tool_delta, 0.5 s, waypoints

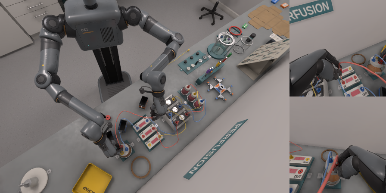R -99 861 47, 41 90 14, 33 0 -94, 0, tips 15 41 122, 25 60 127, 6 43 120, -14 43 56. L 89 746 206, -29 93 -23, -61 0 79, 0, tips 17 -43 123, 25 -62 127, 6 -33 114, -14 -43 56. Base. Camera 1780, 5 92 40, 100 -6 0

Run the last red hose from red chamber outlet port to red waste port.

R501499518501498500500t510547467i497464482m500486489r500500500 L501498500500500500500t510460475i497543475m500504496r500500500 B500500500
